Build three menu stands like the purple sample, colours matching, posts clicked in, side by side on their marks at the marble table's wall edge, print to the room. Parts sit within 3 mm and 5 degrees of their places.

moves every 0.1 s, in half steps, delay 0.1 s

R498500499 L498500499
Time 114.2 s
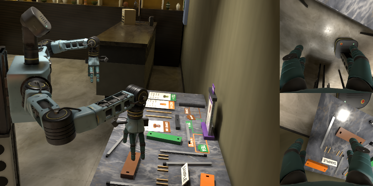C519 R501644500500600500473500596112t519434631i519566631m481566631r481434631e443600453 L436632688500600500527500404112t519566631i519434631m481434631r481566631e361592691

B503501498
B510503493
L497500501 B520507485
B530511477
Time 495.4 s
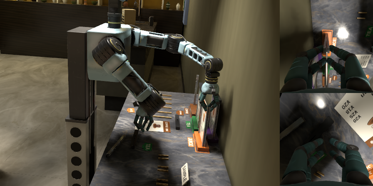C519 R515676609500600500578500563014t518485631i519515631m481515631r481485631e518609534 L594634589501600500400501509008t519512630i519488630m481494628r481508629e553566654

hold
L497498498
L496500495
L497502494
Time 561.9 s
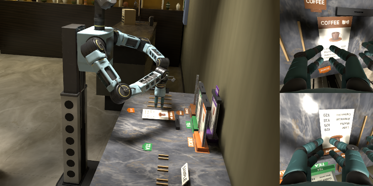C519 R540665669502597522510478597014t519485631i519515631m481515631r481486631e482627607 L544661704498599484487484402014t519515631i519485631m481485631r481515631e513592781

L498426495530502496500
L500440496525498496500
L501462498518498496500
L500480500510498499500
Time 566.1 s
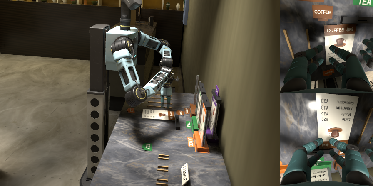C519 R546667672504598518504482598014t519485631i519515631m481515631r481486631e498629602 L548665707499598482490481402014t519515631i519485631m481485631r481515631e549600792

R468506491507502504500 L471514486
R482504495505502503500 L483508493
L492504498497498501500
L496502500
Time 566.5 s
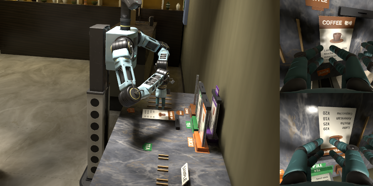C519 R541668671502598522506478597014t519485631i519515631m481515631r481486631e494628599 L543668704499598478493478403014t519515631i519485631m481485631r481515631e549602791

hold
hold
hold
hold
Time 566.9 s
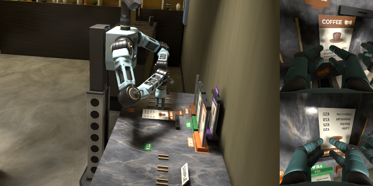C519 R541668671501597522506478597014t519485631i519515631m481515631r481485631e494628599 L543668704499597477494477403014t519515631i519485631m481485631r481515631e548602792

R497526501 L497526501
R497554501 L497554501
R497578501 L497578501
R497582501 L499584502e491528488
R497570501501500498500 L498572503
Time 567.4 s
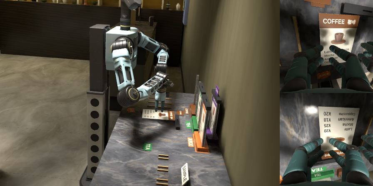C519 R541676671501597522506478597014t519485631i519515631m481515631r481486631e492629600 L543676704499597477494477403014t519515631i519485631m481485631r481515631e547606791

R497554501 L499554502
R497534501 L499534502
R497520501 L498520499
R499512502 L498514499
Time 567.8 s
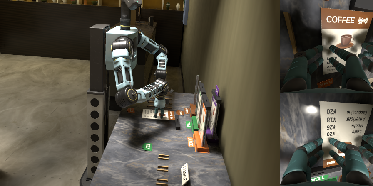C519 R541684671502597523506477597014t519485631i519515631m481515631r481486631e490629601 L543684704499597477494477403014t519515631i519485631m481485631r481515631e546608789

R499510502 L497510498
R499506506 L498506495
R499504511 L498502492
R498500512 L497500489
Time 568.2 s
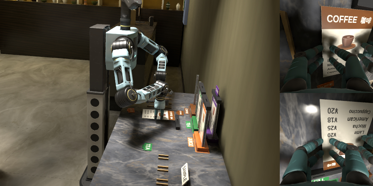C519 R541686671502597523506477597014t519485631i519515631m481515631r481485631e490630601 L543686704499597477494477403014t519515631i519485631m481485631r481515631e546609789

R499500513 L497500489
R499500513 L497500489
R499502513 L497502489i500503500m500503500
Rt500503500 L499502490
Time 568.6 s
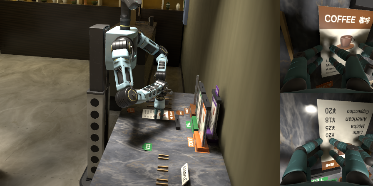C519 R541685673502598522506478597016t519483631i519515631m481515631r481483631e491630602 L543686702499598478494478403016t519515631i519482631m481482631r481515631e547609787

Rt500504499r500503499 Li500504500m500505500
Rr500504499 Lm500505499
Rt500505499r500505499 Li500506499m500506499
Rt500506499r500506499
Li500507498m500507498
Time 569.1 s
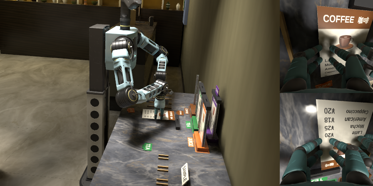C519 R541685673502598521506479597016t519482632i519515631m481515631r481483632e491631603 L543686702499598479494479402017t519515631i519482632m481482632r481515631e547609787

Rt500507498r500507499 Lm500508498
L498504495497500501500i500508498
Rt499508498r500507498 Li500508498m500509498
R498498508r500508498 L498498495i500509498
R498492508t499509498 L498492495
R500480509t500509497r500508498 L498480495m500510497
R498468508r500509498 L497466494i500510497m500511497
R498458508t500509497 L497458494i500511496m500512496
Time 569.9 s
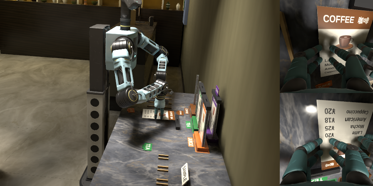C519 R541684673501598522506478597016t518483632i519515631m481515631r481483632e491630602 L543684702499598479494479402017t519515631i519481632m481481632r481515631e547609787

R498456508t500509497r500509497 L496456495i500512496
R498460515t500510496 L499462502i500513496m500513496
R500470525 L500468512i500514495m500514495
R502480542t500510496r500510497 L502480529
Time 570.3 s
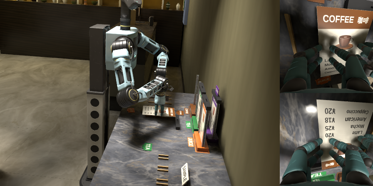C519 R541678673502598522506478597015t518484632i519515631m481515631r481484632e493630602 L543678703499598479494479402017t519515631i519481632m481481632r481515631e548606789

R505488560r500509497 L505488544i500515494m500515494
R506494579503502499500t500510496 L506494563498502499500m500515494
R506496595r500510496 L507496577i500515494m500516494
R506498607t500511496 L509498590498504499500i500515494
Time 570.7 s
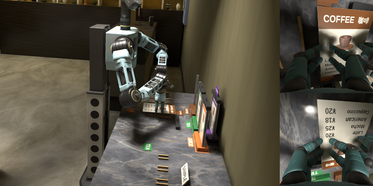C519 R542676681502598521507479597015t518484631i519515631m481515631r481484632e497633610 L544676711499598479494479402016t519515631i519483632m481483632r481515631e544603798

R507498614503502499500 L510498597i500515494m500516494
R507496619 L509498602497504501500i500516494
R508496620504504500500 L509498602m500516494
R508496617r500511496 L510498597497504501500i500516494m500516494
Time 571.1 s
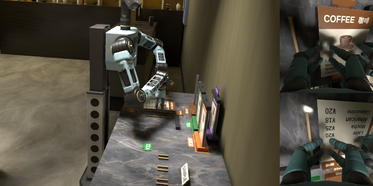C519 R544677697502598521508479598015t518484631i519515631m481515631r481484631e504637624 L546676727498598479492479403016t519515631i519483632m481483631r481515631e534596811

R509496611t500512496 L510498593m500517493
R506496600504502497500 L508498583i500516493
R506496588504502497500r500512496 L507496568i500517493
R502496570 L504496550498502499500m500517493
